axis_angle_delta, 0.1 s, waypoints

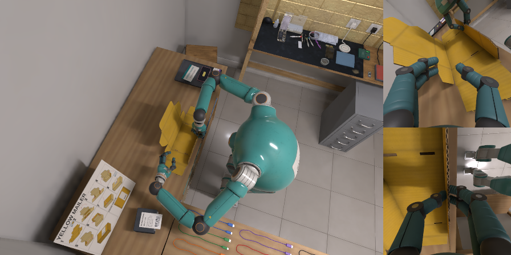R 383 -28 48, -5 2 -100, -100 0 5, 0, tips 0 -7 144, 12 7 145, -12 6 146. L 489 197 107, 2 -94 -33, -74 21 -64, 33, tips 0 26 145, 12 -24 147, -12 -25 146. Base. Camera 244 689 1510, 12 -45 -88, -94 -33 4

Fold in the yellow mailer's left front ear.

right position: 0.0 -0.3 -0.6; rotation: -0.94 0.29 -0.19 0.4; thumb: 0.0 2.8 -1.7; index: 0.0 -2.2 -1.2; middle: 0.0 -2.5 -1.3
left position: -0.7 0.4 0.1; rotation: 0.18 -0.88 -0.43 12.5; gripper: 3.3; thumb: 0.0 0.0 0.0; index: 0.0 -0.1 0.0; middle: 0.0 0.0 0.1
base: 0.0 -0.1 0.0
